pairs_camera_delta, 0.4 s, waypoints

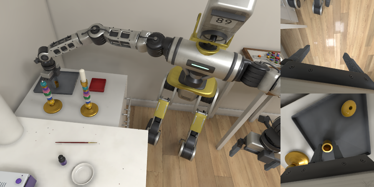R -500 -59 1077, -8 67 73, 19 -71 68, 31. L 388 235 648, -8 68 73, 92 33 -20, 110. Base. Camera 819, 8 -68 -73

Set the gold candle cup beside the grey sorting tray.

R: position x=+0 y=+1 z=+1 rotation rx=+0.0 ry=-0.1 rz=+0.1 grip=+15 | L: position x=+0 y=+0 z=+0 | base forward=+0 left=+0 turn_left=+0.0
